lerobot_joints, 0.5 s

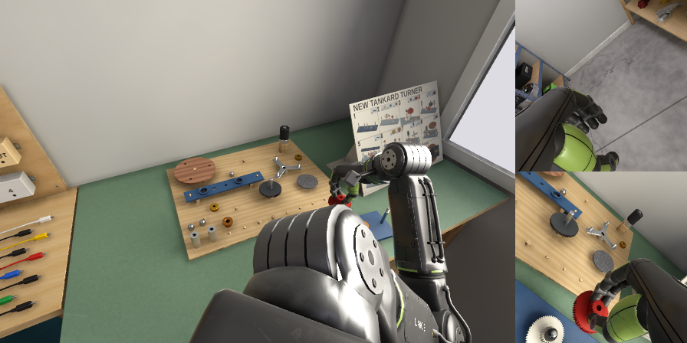R joints -39 11 101 121 61 -93 -17, -1 -592 116, 0 -2 -100, 69 -72 1, 13, tips 15 33 124, 24 60 125, 6 61 125, -10 43 56, -22 41 51. L joints -47 59 93 132 68 -109 41, 221 533 284, 1 1 -100, -71 -71 -1, 41, tips 15 -19 124, 21 -75 125, 4 -75 125, -13 -75 121, -28 -76 109. Torso joints 466. Base. Head -70 40. Camera 47 -79 595, 26 -72 -64, -94 -34 0
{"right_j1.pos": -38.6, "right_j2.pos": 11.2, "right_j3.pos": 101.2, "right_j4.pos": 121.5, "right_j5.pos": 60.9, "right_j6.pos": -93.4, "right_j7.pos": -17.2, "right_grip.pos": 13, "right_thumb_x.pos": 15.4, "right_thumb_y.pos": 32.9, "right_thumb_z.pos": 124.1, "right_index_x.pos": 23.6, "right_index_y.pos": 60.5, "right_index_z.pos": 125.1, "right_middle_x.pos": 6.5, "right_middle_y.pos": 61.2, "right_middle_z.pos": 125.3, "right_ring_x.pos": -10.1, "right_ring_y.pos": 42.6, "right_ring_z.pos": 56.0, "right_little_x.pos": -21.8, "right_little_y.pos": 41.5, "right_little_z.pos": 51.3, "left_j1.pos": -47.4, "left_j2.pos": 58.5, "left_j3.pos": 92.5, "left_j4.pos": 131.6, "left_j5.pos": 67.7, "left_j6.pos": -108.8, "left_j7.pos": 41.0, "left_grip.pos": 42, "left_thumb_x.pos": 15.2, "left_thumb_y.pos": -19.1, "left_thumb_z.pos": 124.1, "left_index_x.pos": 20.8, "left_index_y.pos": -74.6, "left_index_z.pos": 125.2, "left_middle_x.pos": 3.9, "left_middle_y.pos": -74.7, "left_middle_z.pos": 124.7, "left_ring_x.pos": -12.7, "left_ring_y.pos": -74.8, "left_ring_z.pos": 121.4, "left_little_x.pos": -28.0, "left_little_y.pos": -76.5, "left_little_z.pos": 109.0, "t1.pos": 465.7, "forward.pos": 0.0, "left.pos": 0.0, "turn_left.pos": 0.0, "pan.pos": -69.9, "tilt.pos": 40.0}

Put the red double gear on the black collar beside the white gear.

{"right_j1.pos": -40.4, "right_j2.pos": 4.1, "right_j3.pos": 105.9, "right_j4.pos": 121.8, "right_j5.pos": 66.9, "right_j6.pos": -93.4, "right_j7.pos": -25.0, "right_grip.pos": 0, "right_thumb_x.pos": 15.4, "right_thumb_y.pos": 45.9, "right_thumb_z.pos": 120.1, "right_index_x.pos": 22.6, "right_index_y.pos": 54.0, "right_index_z.pos": 123.1, "right_middle_x.pos": 6.0, "right_middle_y.pos": 52.9, "right_middle_z.pos": 122.0, "right_ring_x.pos": -10.2, "right_ring_y.pos": 42.5, "right_ring_z.pos": 55.9, "right_little_x.pos": -21.5, "right_little_y.pos": 41.5, "right_little_z.pos": 51.3, "left_j1.pos": -47.5, "left_j2.pos": 58.6, "left_j3.pos": 92.4, "left_j4.pos": 131.6, "left_j5.pos": 67.7, "left_j6.pos": -108.8, "left_j7.pos": 41.1, "left_grip.pos": 42, "left_thumb_x.pos": 15.2, "left_thumb_y.pos": -19.2, "left_thumb_z.pos": 124.1, "left_index_x.pos": 21.1, "left_index_y.pos": -74.8, "left_index_z.pos": 125.0, "left_middle_x.pos": 3.9, "left_middle_y.pos": -74.7, "left_middle_z.pos": 124.7, "left_ring_x.pos": -12.5, "left_ring_y.pos": -74.6, "left_ring_z.pos": 121.1, "left_little_x.pos": -27.9, "left_little_y.pos": -76.5, "left_little_z.pos": 109.0, "t1.pos": 465.7, "forward.pos": -0.1, "left.pos": -0.1, "turn_left.pos": 0.0, "pan.pos": -69.9, "tilt.pos": 40.0}
